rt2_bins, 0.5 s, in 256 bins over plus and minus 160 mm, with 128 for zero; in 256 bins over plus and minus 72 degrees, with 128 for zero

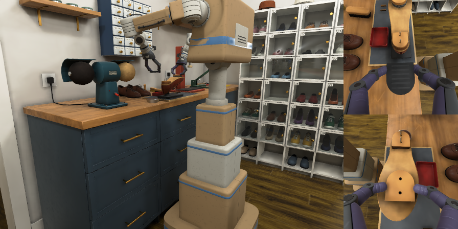R 432 -215 1073, 1 58 -82, 100 -1 0, 46, tips 0 -33 133, 0 30 131. L 430 41 1108, 0 -57 -82, -100 -1 0, 47, tips 0 31 146, 0 -32 146. Base. Camera -510 1153 1135, 57 -79 -22, -81 -59 0

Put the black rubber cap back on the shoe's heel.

0 128 130 134 128 128 128 192 128 129 126 128 126 127 128 128 128 128 128 128 189 128 128 128 128 128 128 128 128 128
